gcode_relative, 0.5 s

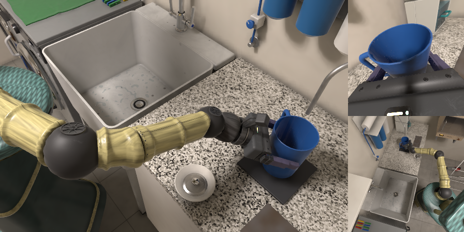R 863 -13 417, 94 -1 -34, -1 -100 0, 99. Camera 612 -412 1005, -7 63 -78, 100 9 -1

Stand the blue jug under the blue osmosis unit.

G91 G1 X1.3 Y5.4 Z-3.9 A0.0 B0.0 C0.2 S89.2
